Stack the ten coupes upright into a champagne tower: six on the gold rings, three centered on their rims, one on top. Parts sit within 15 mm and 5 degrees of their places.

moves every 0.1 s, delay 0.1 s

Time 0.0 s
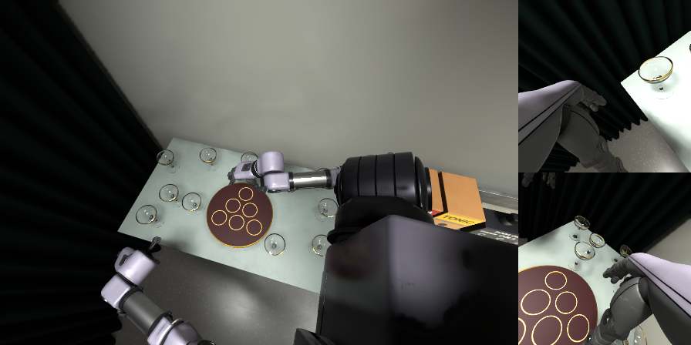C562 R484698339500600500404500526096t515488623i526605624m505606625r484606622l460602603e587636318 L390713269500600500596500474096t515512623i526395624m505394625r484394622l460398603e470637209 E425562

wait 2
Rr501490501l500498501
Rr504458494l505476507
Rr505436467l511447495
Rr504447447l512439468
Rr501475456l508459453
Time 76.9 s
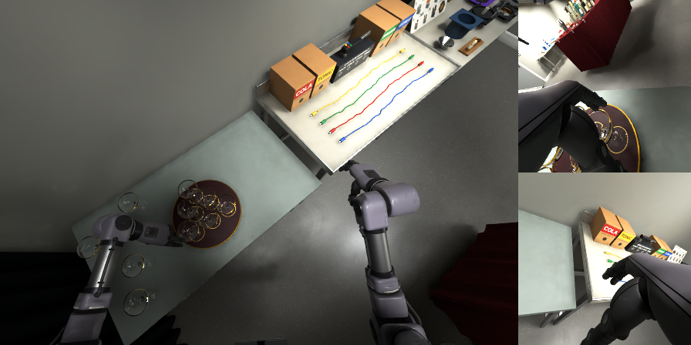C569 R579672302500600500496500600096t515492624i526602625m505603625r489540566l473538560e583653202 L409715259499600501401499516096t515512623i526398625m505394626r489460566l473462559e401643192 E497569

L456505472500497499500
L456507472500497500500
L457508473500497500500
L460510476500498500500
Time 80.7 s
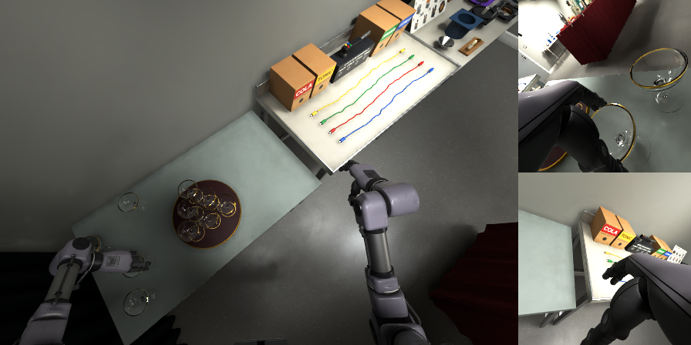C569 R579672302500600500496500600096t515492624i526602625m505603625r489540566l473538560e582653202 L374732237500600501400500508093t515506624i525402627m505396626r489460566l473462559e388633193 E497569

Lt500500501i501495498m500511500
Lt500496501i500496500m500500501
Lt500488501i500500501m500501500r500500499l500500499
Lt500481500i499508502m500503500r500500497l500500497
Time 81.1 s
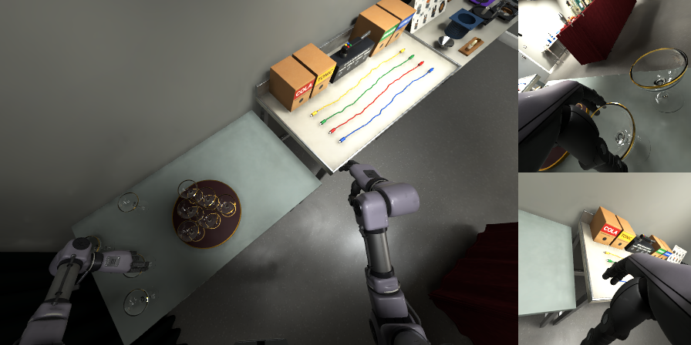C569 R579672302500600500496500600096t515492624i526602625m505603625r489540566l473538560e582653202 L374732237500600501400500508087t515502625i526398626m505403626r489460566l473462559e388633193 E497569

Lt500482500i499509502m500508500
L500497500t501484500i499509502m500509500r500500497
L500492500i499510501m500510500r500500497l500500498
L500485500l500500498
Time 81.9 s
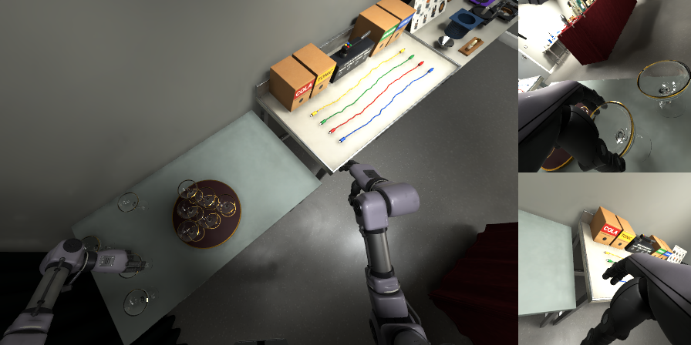C569 R579672302500600500496500600096t515492624i526602625m505603625r489540566l473538560e582653202 L375721238499600501400499507080t515498625i525402626m505404626r489460559l473462554e381625187 E497569

L522460517500495499500
L527463521500494499500r500499498l500499498
L530468523500494499500
L533472526500494499500
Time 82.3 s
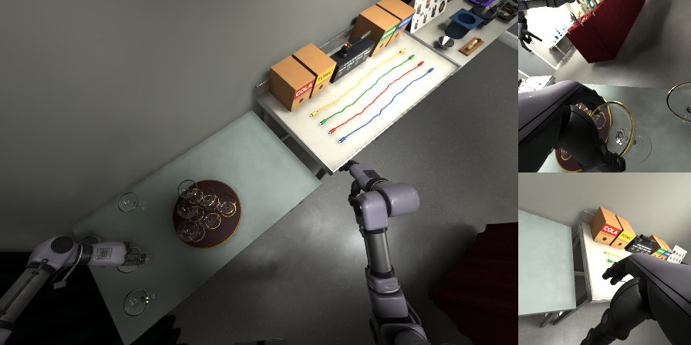C569 R579672302500600500496500600096t515492624i526602625m505603625r489540566l473538560e582653202 L384704245499600501400499501080t515497625i525402626m505404626r488459557l472461552e371608185 E497569

L535475528500493499500
L535479528500493500500
L536481529501493500500
L537484530501493499500
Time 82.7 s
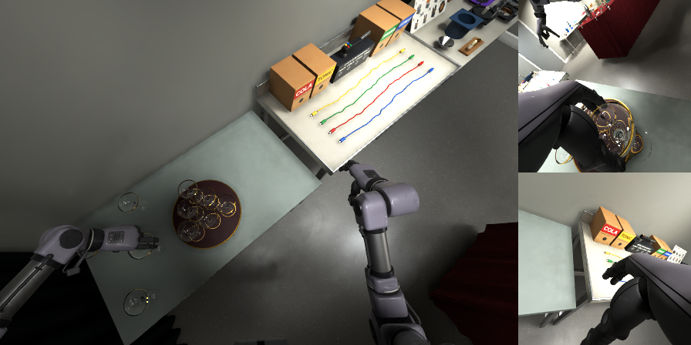C569 R575669305500600500495500600096t515492624i526602625m505603625r489540566l473538560e580650205 L396689257499600500401499489080t515497625i525402626m505404626r488458556l472460551e368603186 E497569

L539486531500492499500
L539488531500492500500
L539490531501492500500
L539492531501492500500
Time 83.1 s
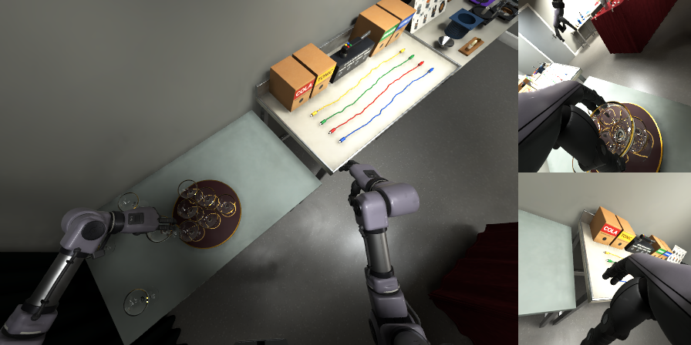C569 R579672302500600500496500600096t515492624i526602625m505603625r489540566l473538560e582654202 L419686272500600500403500477080t515497625i525402626m505404626r488458556l472460551e389633190 E497569

L539494531500493500500
L540496532500492500500
L540499531500492500500
L538503529500493500500
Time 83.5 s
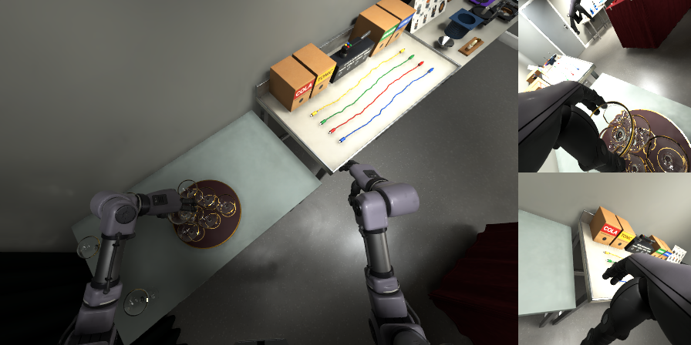C569 R579672302500600500496500600096t515492624i526602625m505603625r489540566l473538560e582654202 L434684284500600501405500467080t515497625i525402626m505404626r488458556l472460551e410649199 E497569

L534506527500494500500
L526509520500495500500t500483500i500507502r500499500
L518512513501497500500
L509509506501498501500
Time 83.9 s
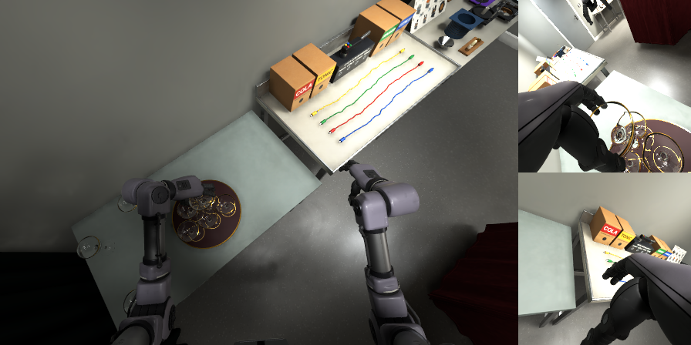C569 R579672302500600500496500600096t515492624i526602625m505603625r489540566l473538560e582654202 L449687295500600500409500458080t515497625i525402626m505403626r488458556l472460551e437656210 E497569

L502503503
L500500501500500500500
hold
Lt501485500i500508501m500507500
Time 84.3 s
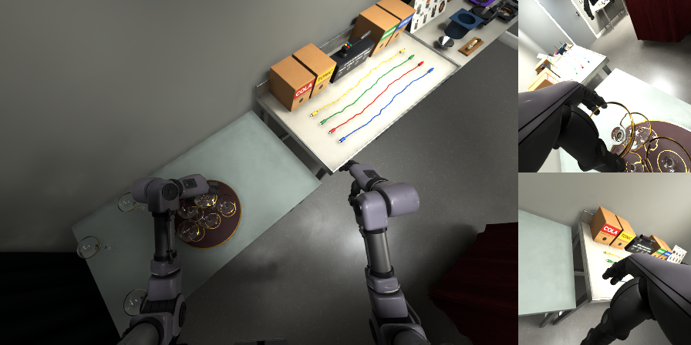C569 R579672302500600500496500600096t515492624i526602625m505603625r489540566l473538560e582653202 L451689297500600501410500457080t514497625i525401626m505403626r488457556l472460551e441656211 E497569

L499507499t501487500i500506501m500506500
L497517499t501489501i500505501
L498520499t501490501i500504501
L499516499t501491501i500504501m500505500
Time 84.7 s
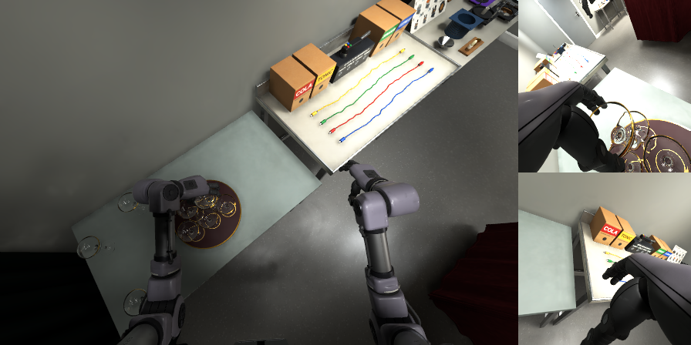C569 R575669305500600500495500600096t515492624i526602625m505603625r489540566l473538560e580650205 L447691297500600500410500456081t514498625i525401626m505403626r488457556l472460551e438653211 E497569

L500511500i500504501
L500508500t501491500
L500504500i500504500m500504500
Lt501492500i500504500
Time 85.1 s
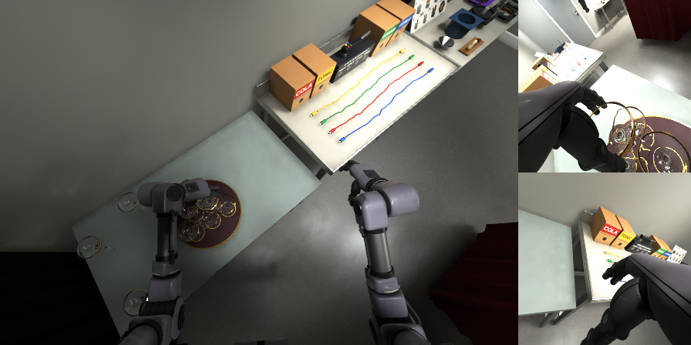C569 R579672302500600500496500600096t515492624i526602625m505603625r489540566l473538560e582653202 L451699297500600501410500457081t515498625i525401626m505403625r488457556l472460551e441656210 E497569

hold
Li500503501
L500501500t500493501i500502501
Lt500497500i500501500m500502500
L500501500500499500500t500501500i500501500m500499500
L500500500500498500500i500500499
